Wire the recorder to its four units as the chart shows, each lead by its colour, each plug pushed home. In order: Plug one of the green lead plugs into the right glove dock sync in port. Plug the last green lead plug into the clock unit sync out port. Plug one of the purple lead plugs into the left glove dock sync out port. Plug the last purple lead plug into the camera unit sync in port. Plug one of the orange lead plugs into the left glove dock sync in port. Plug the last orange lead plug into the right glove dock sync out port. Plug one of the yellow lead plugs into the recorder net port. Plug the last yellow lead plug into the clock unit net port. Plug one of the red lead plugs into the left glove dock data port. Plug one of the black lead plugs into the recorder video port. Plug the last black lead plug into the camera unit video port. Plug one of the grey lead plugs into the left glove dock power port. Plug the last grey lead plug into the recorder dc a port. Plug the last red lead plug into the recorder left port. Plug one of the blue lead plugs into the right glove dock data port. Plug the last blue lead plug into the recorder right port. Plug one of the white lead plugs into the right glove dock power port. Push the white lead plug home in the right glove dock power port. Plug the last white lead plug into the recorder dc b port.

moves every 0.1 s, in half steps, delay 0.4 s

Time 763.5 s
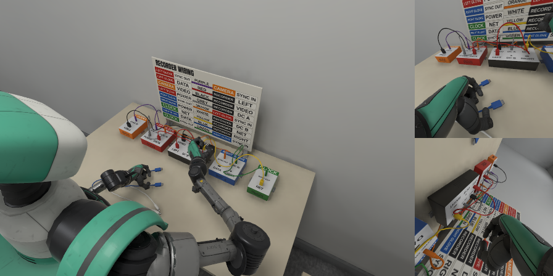C545 R493687435560518578421500561000t518536606i519558607m506544574r490540566l479539560e517650310 L429719407548588505511500401016t517475606i517431607m506457574r490460566l478461560e339680330

L536534502e515512529
L536538502e517510529
L524534501e515508515
L512524501e510504502
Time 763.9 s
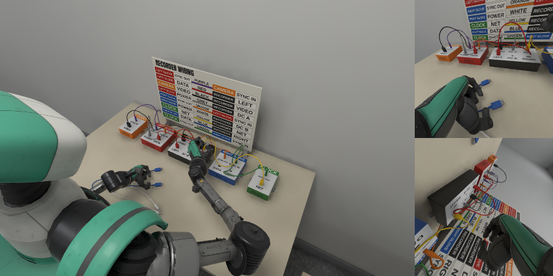C545 R493687435560518578421500561000t518536606i519558607m506544574r490540566l479539560e517650310 L430720407548587505511500401016t517475606i517431607m506457574r490460566l478461560e340681331

L504518500e506502500
L500508500
hold
hold
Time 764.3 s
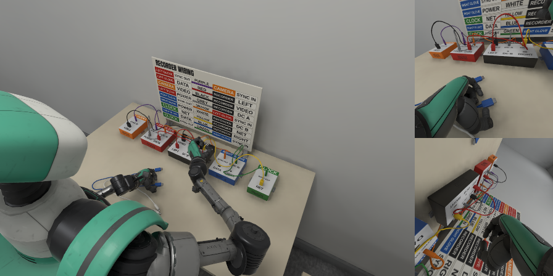C545 R493687435560518578421500561000t518536606i519558607m506544574r490540566l479539560e517650310 L436727407548588505511500401016t517475606i517431607m506457574r490460566l478461560e343683334

Lt499501501i500500501
Lt500498501i500502501
Lt500495501i500504501
Li500505500
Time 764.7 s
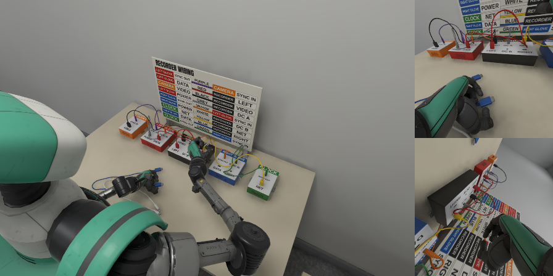C545 R493687435560518578421500561000t518536606i519558607m506544574r490540566l479539560e517650310 L436728407548587505511500401016t518475606i517431607m506457574r490460566l478461560e343682334

Li501505500
Li500505500
Li500505500
Lt499498500i500505500
L498498500t499497500i500505500
L498492500t499498500i500501500
